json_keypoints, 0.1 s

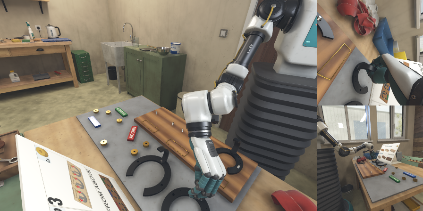R 600 -280 66, 36 -21 -91, 50 87 0, 0, tips 16 53 120, 22 59 125, 4 49 122, -13 52 122, -27 53 109. Base. Camera 862 -290 447, -80 -34 -50, -42 91 5
{"arm": {"points": [556.8, -254.7, 174.5, 595.4, -288.2, 65.5, 605.4, -270.8, 65.5], "thumb": [16.3, 53.1, 119.8], "index": [21.6, 58.7, 124.6], "middle": [4.4, 49.5, 122.3], "ring": [-12.5, 52.0, 122.0], "little": [-27.3, 53.5, 109.5]}, "base": [0.0, 0.0, 0.000]}

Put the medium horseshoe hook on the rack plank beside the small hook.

{"arm": {"points": [555.9, -254.5, 177.1, 594.6, -287.9, 68.1, 604.6, -270.6, 68.1], "thumb": [23.6, 90.3, 89.3], "index": [18.9, 27.6, 107.3], "middle": [5.0, 38.7, 116.1], "little": [-28.0, 53.4, 109.4]}}
